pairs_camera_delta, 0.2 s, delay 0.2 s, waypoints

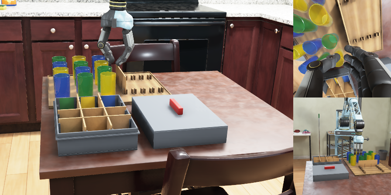R -113 -147 1410, -6 94 34, 99 9 -8, 9, tips 0 -18 176, 30 15 178, 0 15 178, -30 15 178. Camera 1247, 3 -94 -33

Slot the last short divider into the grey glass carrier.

position x=+6 y=-24 z=+78 rotation rx=+0.4 ry=-16.3 rz=-4.2 grip=-1 thumb thumb_x=+0 thumb_y=+0 thumb_z=+0 index index_x=+0 index_y=-2 index_z=+0 middle middle_x=+0 middle_y=+0 middle_z=+0 ring ring_x=+0 ring_y=+0 ring_z=+0
